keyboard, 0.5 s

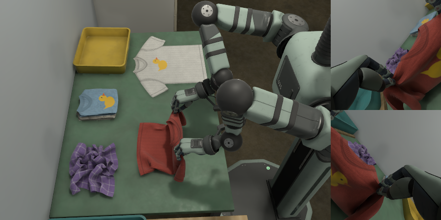R 36 997 783, -40 92 -6, -90 -40 -15, 0, tips 13 32 105, 18 43 106, 6 43 106, -10 39 103. L 46 1000 593, -40 92 4, 91 40 -8, 0, tips 13 -30 105, 18 -42 106, 6 -42 105, -11 -38 103. Base. Camera 1920, -1 79 62, 100 1 0

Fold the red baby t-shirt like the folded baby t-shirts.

R> d15 f10 w1 q1 l2 L> d16 f9 e1 l2
